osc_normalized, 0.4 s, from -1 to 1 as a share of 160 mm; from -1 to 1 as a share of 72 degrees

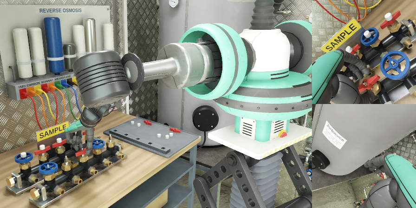R 264 -355 486, -1 0 -100, 88 -48 -1, 96, tips 15 -12 123, 21 106 124, 4 106 125, -13 107 122, -28 104 102. L 386 420 115, 3 1 -100, -96 -27 -3, 33, tips 15 -23 124, 24 -71 125, 6 -71 125, -10 -41 65, -22 -40 59. Base. Camera -505 753 597, 77 -56 -32, -58 -81 1

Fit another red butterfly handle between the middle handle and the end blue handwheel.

[0.000, 0.000, 0.000, 0.000, 0.000, 0.000, -1.00, 0.000, 0.000, 0.000, 0.000, 0.000, 0.000, 0.000, 0.000, 0.000, 0.000, 0.000, 0.000, 0.000, 0.000, 0.000, 0.099, -0.432, 0.212, -0.001, 0.008, -0.088, 0.31, 0.000, 0.000, 0.000, 0.000, 0.000, 0.000, 0.000, 0.000, 0.000, 0.000, 0.000, 0.000, 0.004, 0.003, 0.007, 0.000, 0.000, 0.000]
